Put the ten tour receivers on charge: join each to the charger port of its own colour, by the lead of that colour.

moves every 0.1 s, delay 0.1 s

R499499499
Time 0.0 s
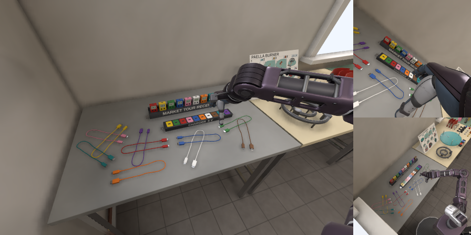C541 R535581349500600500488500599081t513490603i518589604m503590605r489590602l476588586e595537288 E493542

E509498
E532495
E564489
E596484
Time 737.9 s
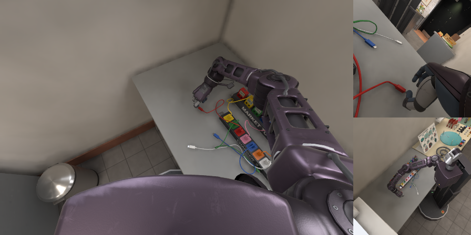C563 R528649345498600498424497435013t514521591i514558592m505537563r492534555l482533550e563576308 E500563

R502508495500494500500
R505515493500489500500
R504517494500490499500e483507502
R501514497e485505502
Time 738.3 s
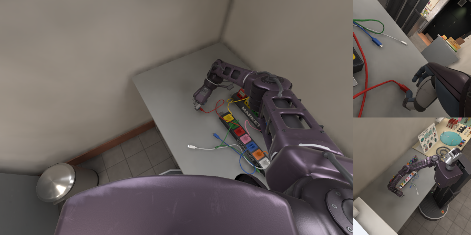C563 R529652343498600498431497428013t514521591i514558592m505537563r492534555l482533550e560578308 E500563

R500512499e487505501
R499510499e489505500
R499506499e492503500
R499503499e496502500
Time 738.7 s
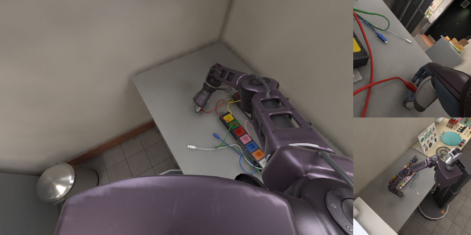C563 R529657343498600498432497427013t514521591i514558592m505537563r492534555l482533550e555580308 E500563

Re498501500
hold
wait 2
R499501499
hold
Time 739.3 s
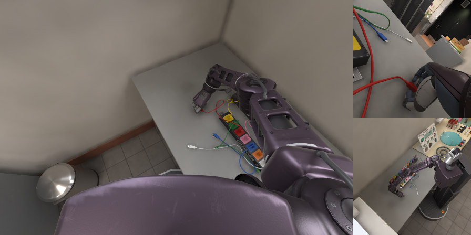C563 R529658343499600498432498427013t514521591i514558592m505537563r492534555l482533550e553580308 E500563

R499501499
hold
hold
hold
R499500500
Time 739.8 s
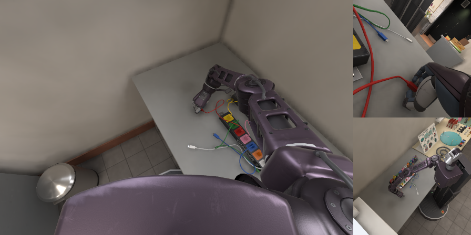C563 R529659343499600498432498427013t514521590i514558592m505537563r492534555l482533550e553581308 E500563

R499501500
hold
R500501499t499499500
hold
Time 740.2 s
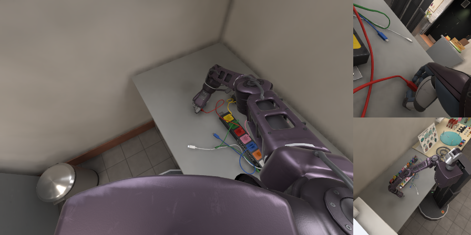C563 R529659343498600498432498427013t514521590i514557591m505537563r492534555l482533550e552581308 E500563

hold
Rt500504500i500495500
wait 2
Rt500503500i500496500
Ri500496501
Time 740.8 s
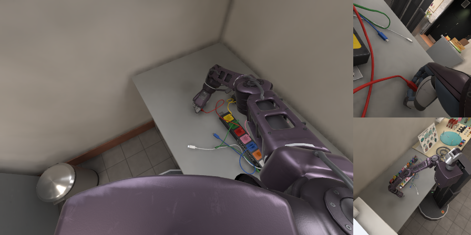C563 R529659343498600498432498427007t514525590i515553591m505536563r492534555l482533550e552581308 E500563

Rt500497501i500496501
Ri500496501
Ri500495500
Rt500498500i500495500
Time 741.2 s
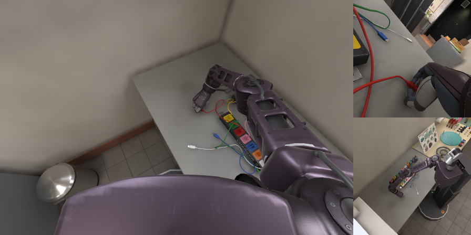C563 R529659343498600498432497427006t514524590i515549592m505536563r492534555l482533550e552581309 E500563

Ri501495500
Ri500496500
Rt500503499i500499499m500500499
Rt501506499i501497498m500500498r500500498l500500498
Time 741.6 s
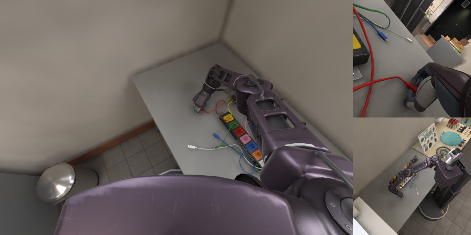C563 R529659343498600498432498427005t514523590i516544591m505536563r492534555l482533550e552581308 E500563

Rt501508498i501495497m500500497
R499498499r500500498
R499494499t501506498i501494497m500500497r500500498l501500498
R499489499i501493497r500500498
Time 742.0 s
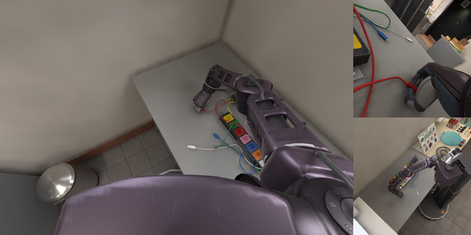C563 R529659343499600498432498427001t514527590i516543591m505536560r492534553l482533548e552581308 E500563

R499483499t501507498m500500497r500500498l501500498
R499477499r500500498l500500498e519479504
R499471499m500500497r500500498l500500498e520472504
R499475498e515476504
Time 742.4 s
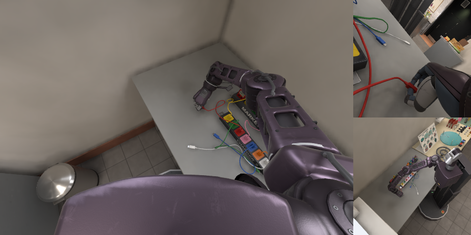C563 R529653343499600498432498427001t514527590i516543592m505537557r492534551l483533546e558576309 E500563

Rt501507497m500500498r500500498l500501498e507486502
R499496499
Rm500501498r500501498
hold
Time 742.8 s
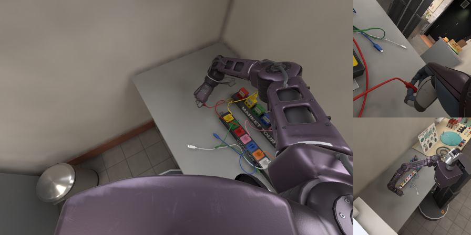C563 R529646343499600498432498427001t514527590i516543592m505537554r492534549l482534544e562569310 E500563

hold
B498501500
B488504500
R499499498i502493495r499501499l500501499 B475507500
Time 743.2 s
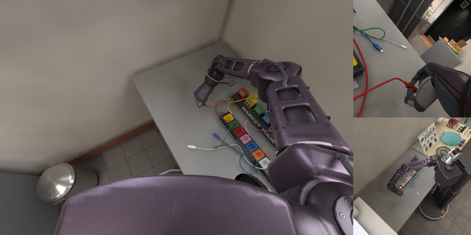C563 R529647343498600498432497427001t514527590i516543592m505538553r492535548l482534543e562569310 E500563

B467510500
B470509499
B482506499
hold
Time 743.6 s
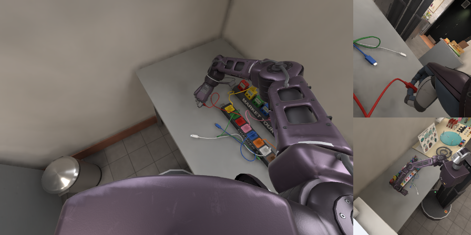C563 R529646344499600499432498427001t514527590i516543592m505538553r491536547l482535543e563569314 E500563

hold
hold
hold
hold
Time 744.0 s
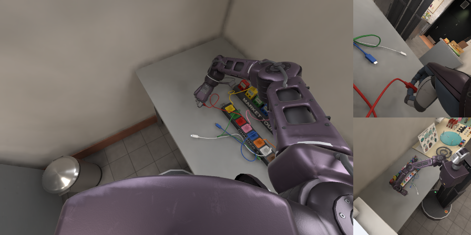C563 R529647343498600498432497427001t514527590i516543592m505538553r491536547l482535543e562569309 E500563

hold
hold
R501497502500510501500
R502494503500520503500
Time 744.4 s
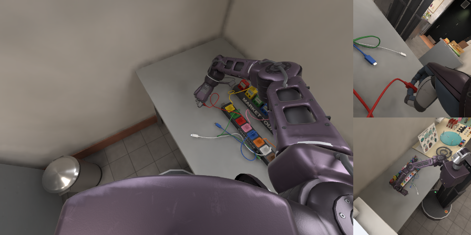C563 R529646343498600498429497429001t514527590i516543592m505538553r491536547l482535543e563569310 E500563

R503492504501529504500i502492495r500501500
R503491504502533505500t501508497
R503490505502535505500
R503490506503536505500
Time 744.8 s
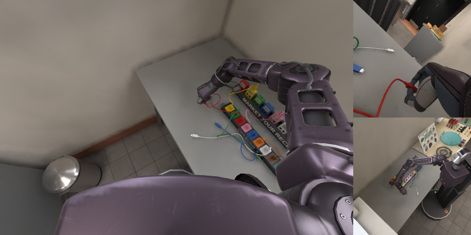C563 R530643345493600501409494460001t514527590i516543592m505538553r491536547l482535543e573567306 E500563

R504490506503536505500
R504490505504536504500
R504490504505535504500
R504490504505536503500
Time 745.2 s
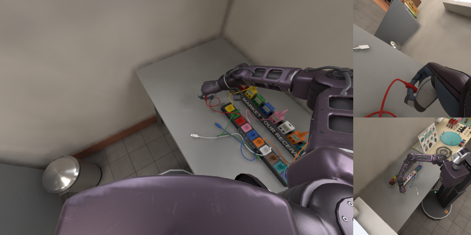C563 R532640348490599510401489507001t514527591i516543592m505538553r491536547l482535543e586563298 E500563

R504491505505536503500
R503491505505536502500
R503490505506535502500e488463515
R504489506506536501500
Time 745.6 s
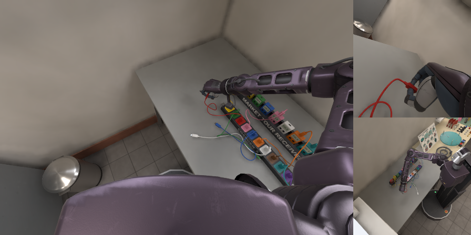C563 R534636350494598521416484552001t514527591i516543592m505538553r491536547l482535543e591553297 E500563

R506491506506537499500e492488507
R508490506505535497500
R516484509502525496500e507500494
R522475516501514496500e511492490
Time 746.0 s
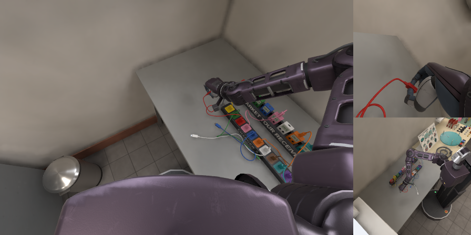C563 R537633353506596528449479584001t514527591i516543592m505538553r491536547l482535543e587546300 E500563

R528469520499505497500e518487483
R532466521498500497500e516479483
R536467521497499497500e513478484
R538470520496499497500e509479487
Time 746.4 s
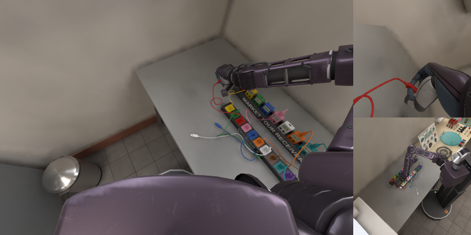C563 R549620361513596525454483587001t514527591i516543592m505538553r491536547l482535543e592540295 E500563

R541476519496499496500e505482491
R543483518497499496500e502485494
R543492515498499497500e503495495
R541500511498499497500e504504497
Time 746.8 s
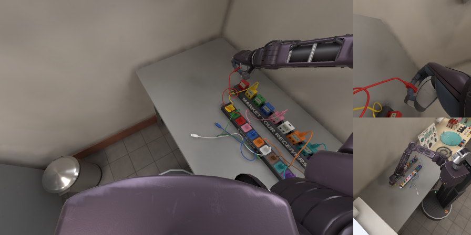C563 R566612368517596521452490587001t514527591i516543592m505538553r491536547l482535543e594533291 E500563

R541508509497499497500e506514497
R542517509497499497500e510530494
R536528507498499498500e511544493
R525538504
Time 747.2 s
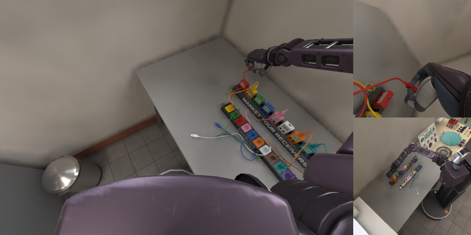C563 R583617372519597517451494587001t514527591i516543592m505538553r491536547l482535543e597538290 E500563

R514538501
R505531500
R500518499
R498508499
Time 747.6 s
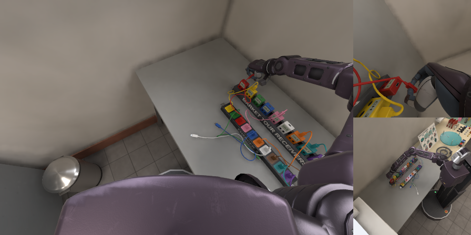C563 R588631373520597517451495587001t514527591i516543592m505538553r491536547l482535543e597553290 E500563

hold
hold
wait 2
R499502498t501507497i502493495
R498506498t500506498
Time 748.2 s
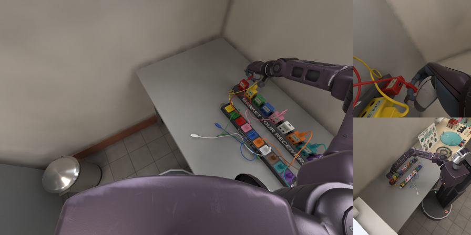C563 R588632373520596517451495587001t514527591i516543592m505538553r491536547l482535543e596555290 E500563

R498507498t500505498i501494496
R499505498t500504498i501495496
R500504499
R500504499i501495497m500500501l500500501
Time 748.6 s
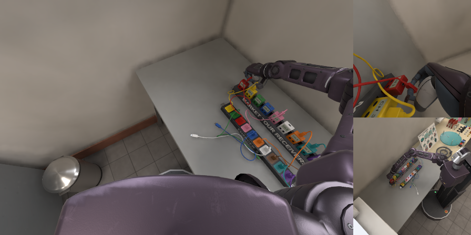C563 R588635373520596517451495587001t514526590i516543592m505538553r491536547l482535543e596557290 E500563

R498504499i501496497r500499501
R497504498t501503499
R497504498m500500501
R497503497i501496498r500500501l501499501
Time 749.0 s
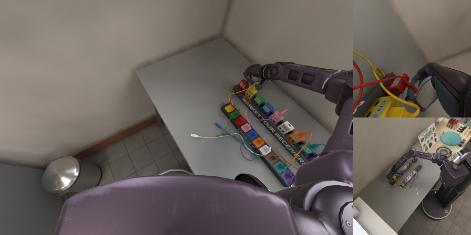C563 R588636373520597517451495587001t514527590i516543591m505537553r491536548l482535543e596558291 E500563

R497502498t501504499m500500501
R497502498m500500501
R497501498
R496501498
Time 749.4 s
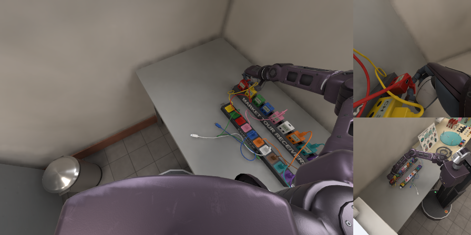C563 R588637373520596517451495587001t514526590i517543591m505537554r492535549l482534544e595559291 E500563

R496501498
R496501497
R496501497
R496501498
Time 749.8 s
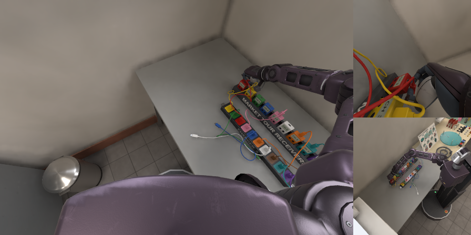C563 R587638372520596517451495587001t514526591i517543591m505537555r492536549l482534544e595558291 E500563

hold
hold
R497499498
R501492501498499502500t501507497i501494497
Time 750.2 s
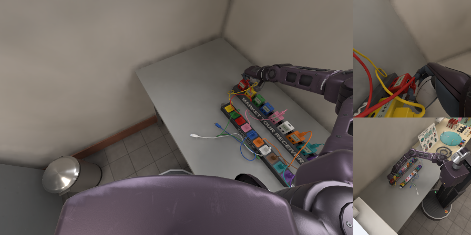C563 R587638372520597517451495587001t514526591i517543591m505537555r492536549l482534544e595558291 E500563

R504483502496499506500t501510496i501491495
R498477498491500516500m500500499r500500499l500501499
R489477492486500526500t501508497i499493496m500500498
R477486487483500531500t502509496r500501498
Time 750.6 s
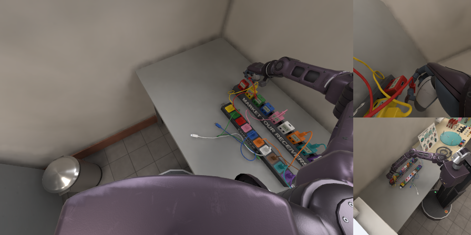C563 R587632372506599508452495587000t513527591i517543592m505537554r492535548l482534544e596561289 E500563

R472497485484499530500i500492495
R479509489489500520500t502509496
R489516494495500510500i499491494
R498513498
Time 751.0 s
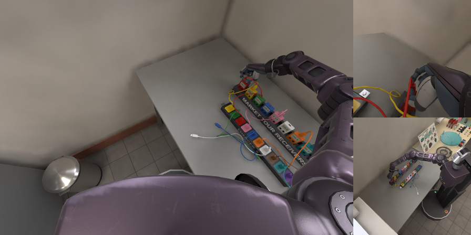C563 R578631367473596491453495588000t513527591i517543592m505537553r492536547l482535543e593566291 E500563

R503506501501500498500
R505499502504500492500
R505495502507500487500
R506494502509500484500
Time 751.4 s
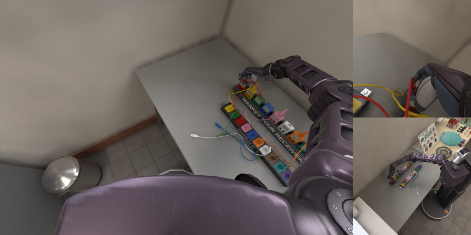C563 R579634367474596492453495588001t513527591i516543592m505537553r492536547l482535543e592569291 E500563

R506495503509500483500
R505496503509500484500
R503497502508500486500
R501498500505500491500
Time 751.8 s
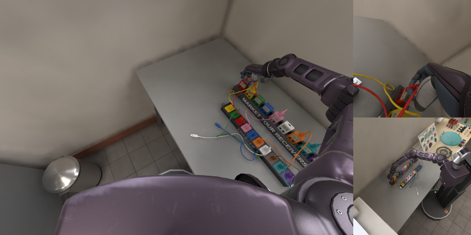C563 R582633369498600505451495587001t514527591i516543592m505537553r492536547l482535543e597562288 E500563

hold
R499498498
R497497498
R497493498499500502500
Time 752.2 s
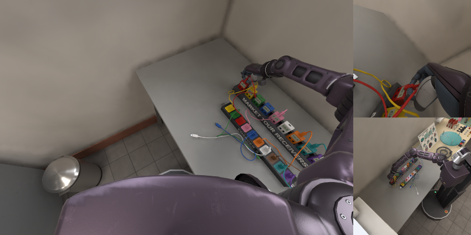C563 R583632369504600508451495587001t515527591i516543592m505537553r492536547l482535543e598561287 E500563

R498490499499500503500
R498492499499500503500
hold
hold
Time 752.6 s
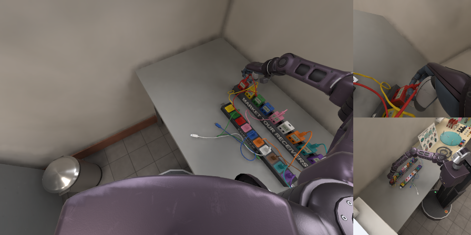C563 R582630369501600507451495587001t514527591i516543592m505537553r492536547l482535543e598560287 E500563

hold
hold
R500497499502508501500
R501495499504517501500t502516492i503486490
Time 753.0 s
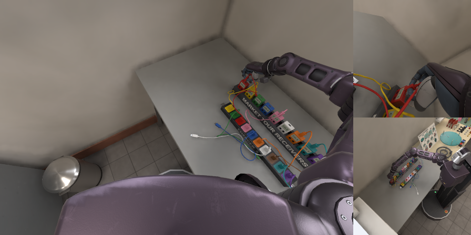C563 R582630369500600507454494589001t514527591i516543592m505537553r492536547l482535543e599559286 E500563

R502494499505522502500t503521487i504482484
R500495498505520502500i504481484
R499496498503517502500t504521487e501485500
R498496499502515502500e503499496
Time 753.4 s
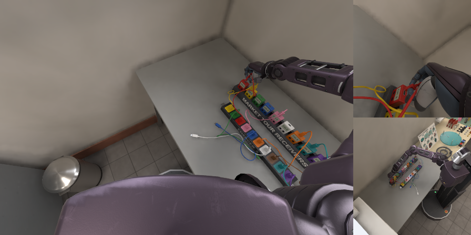C563 R583628369501599512477488597000t514527591i516543592m505537553r492536547l482535543e600553286 E500563

R500496499502516501500t504522487i505481483e506510490
R501495499502522501500e505515491
R503494499502528500500e502513495
R502495500502532500500e497511502
